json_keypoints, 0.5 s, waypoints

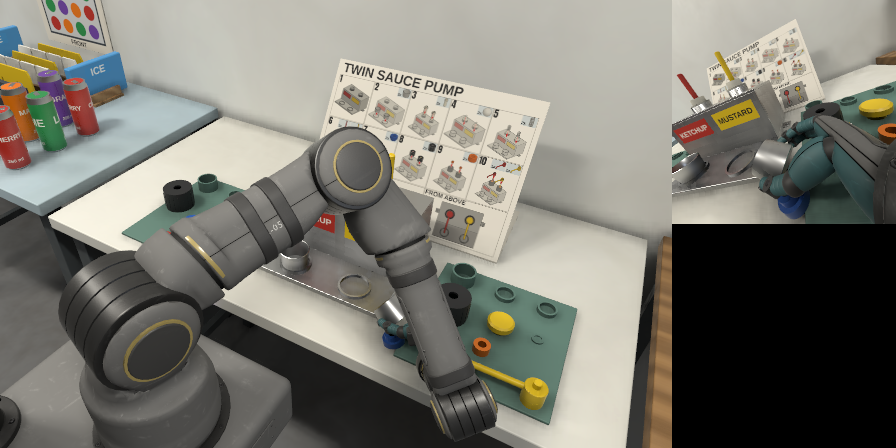R 398 -146 27, 24 90 -36, 97 -25 0, 45, tips 13 9 104, 20 66 105, 5 67 105. Base. Camera -136 -322 616, 70 38 -60, 49 -87 2
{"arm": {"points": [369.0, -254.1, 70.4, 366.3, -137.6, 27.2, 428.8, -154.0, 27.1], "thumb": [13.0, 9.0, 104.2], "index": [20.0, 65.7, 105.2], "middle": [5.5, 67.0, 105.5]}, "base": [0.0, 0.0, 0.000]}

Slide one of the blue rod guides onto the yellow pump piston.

{"arm": {"points": [371.8, -245.2, 109.9, 374.0, -139.0, 48.7, 422.1, -151.8, 48.4], "thumb": [13.5, 23.2, 102.4], "index": [19.6, 58.4, 104.2], "middle": [5.3, 60.5, 103.8]}, "base": [0.0, -0.1, 0.000]}
